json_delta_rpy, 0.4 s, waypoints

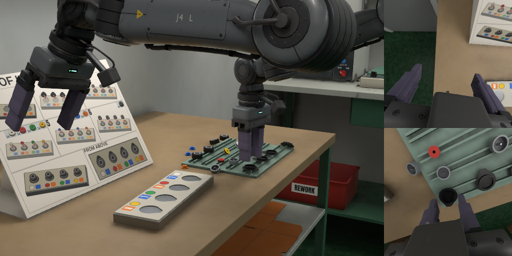R 172 -237 52, -1 0 -100, -23 -97 0, 37. L 326 295 228, 42 11 -90, -12 -98 -18, 94. Base. Camera -308 916 430, 47 -85 -24, -87 -49 0

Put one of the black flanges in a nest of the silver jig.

{"right": {"position": {"x": 0.5, "y": -0.5, "z": -21.7}, "rotation": {"roll": 0.0, "pitch": -0.1, "yaw": 0.0}}, "left": {"position": {"x": 0.0, "y": -0.1, "z": 0.0}, "rotation": {"roll": -0.1, "pitch": 0.1, "yaw": 0.1}}, "base": {"forward": -0.1, "left": -0.2, "turn_left": 0.0}}
